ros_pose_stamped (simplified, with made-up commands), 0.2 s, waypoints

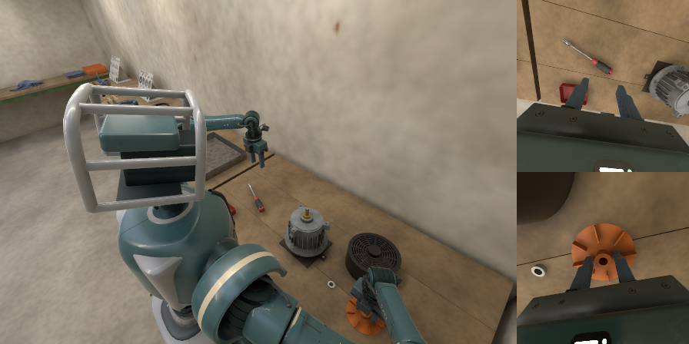R 379 -351 22, 0 1 -100, 0 -100 -1, 38. L 477 276 257, 1 -1 -100, 0 -100 1, 50. Base. Camera -29 -423 869, 46 64 -61, 76 -64 -10
right_pose: {position: {x: 0.3794, y: -0.3509, z: 0.0221}, orientation: {x: -1.000, y: 0.001, z: -0.002, w: 0.004}}
right_gripper: {position: 0.0380}
left_pose: {position: {x: 0.4773, y: 0.2760, z: 0.2573}, orientation: {x: 1.000, y: 0.000, z: 0.006, w: 0.006}}
left_gripper: {position: 0.0504}
base: {forward: 0.0000, left: 0.0000, turn_left: 0.000}

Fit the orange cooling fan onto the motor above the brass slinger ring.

right_pose: {position: {x: 0.3794, y: -0.3511, z: 0.0235}, orientation: {x: -1.000, y: 0.002, z: 0.001, w: 0.005}}
right_gripper: {position: 0.0000}
left_pose: {position: {x: 0.4768, y: 0.2762, z: 0.2564}, orientation: {x: 1.000, y: 0.000, z: 0.006, w: 0.006}}
base: {forward: -0.0003, left: 0.0001, turn_left: 0.000}
